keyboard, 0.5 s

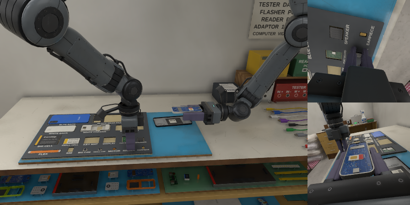R 121 399 810, -100 -1 -10, -10 0 100, 49. L -72 470 702, 1 100 0, 9 0 -100, 14. Base. Camera 499, 1 40 91, 100 -1 0

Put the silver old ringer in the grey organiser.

R> x14 L> r3 z15
